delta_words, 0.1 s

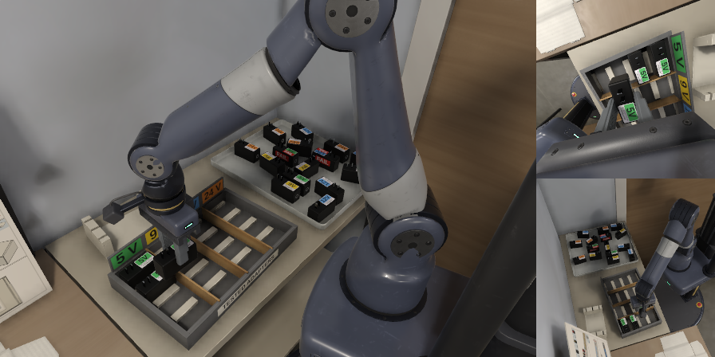R -154 565 497, 1 100 1, -74 0 67, 31. Base. Camera 705, 2 62 79, 100 -3 0

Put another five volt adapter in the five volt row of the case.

R left 8 down 24 near 23 ccw 5 close 9 B500500500
